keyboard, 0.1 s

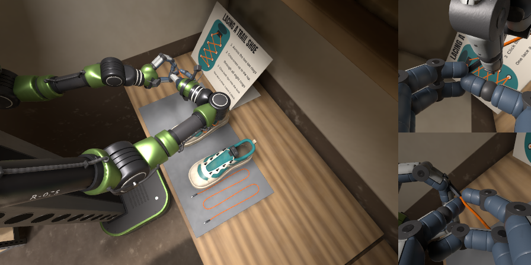R -77 572 514, -36 36 86, 86 49 15, 0, tips 0 -8 145, 12 6 145, -12 -21 97. L -92 556 548, 84 -1 54, 17 95 -26, 0, tips 0 5 128, 12 -5 130, -12 -5 130. Base. Camera 800, 0 91 41, 100 0 0

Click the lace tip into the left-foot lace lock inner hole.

L> z13 thumb 0 2 1 index 0 -2 1 middle 0 -2 1
